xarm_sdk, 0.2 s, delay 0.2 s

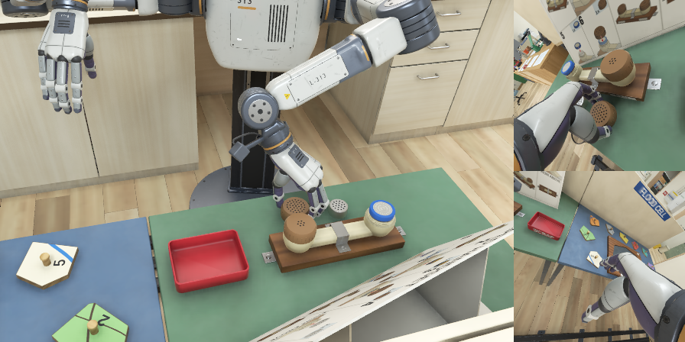R 486 -332 224, 0 0 -100, 100 0 0, 96, tips 15 -12 123, 21 106 124, 4 106 125, -13 107 122, -28 104 102. L 572 79 24, 0 1 -100, -46 -89 -1, 49, tips 17 -14 124, 24 -79 125, 6 -79 125, -10 -43 56, -22 -42 51. Camera 1240 -24 701, -75 2 -66, -1 100 5
right.set_servo_cartesian([485.9, -332.3, 223.6, 180.0, 0.0, 90.0])
right.set_gripper_position(850)
right.move_thumb(15.0, -12.0, 123.1)
right.move_index(21.1, 105.6, 124.2)
right.move_middle(4.0, 106.3, 125.3)
right.move_ring(-12.5, 106.7, 121.6)
right.move_little(-28.1, 104.4, 102.2)
left.set_servo_cartesian([572.0, 79.0, 23.7, -179.6, 0.3, -27.5])
left.set_gripper_position(437)
left.move_thumb(16.6, -14.4, 124.3)
left.move_index(23.8, -78.6, 125.4)
left.move_middle(6.3, -79.0, 125.2)
left.move_ring(-10.0, -43.4, 55.5)
left.move_little(-22.0, -42.2, 50.9)

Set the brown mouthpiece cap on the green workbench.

right.set_servo_cartesian([486.0, -332.2, 223.7, 180.0, 0.0, 90.0])
left.set_servo_cartesian([572.1, 79.4, 19.2, -179.7, -0.1, -31.0])
left.set_gripper_position(305)
left.move_thumb(18.6, -57.4, 110.3)
left.move_index(21.9, -56.8, 121.0)
left.move_middle(5.4, -57.8, 118.8)
left.move_ring(-10.3, -42.8, 55.7)
left.move_little(-21.6, -42.3, 51.1)
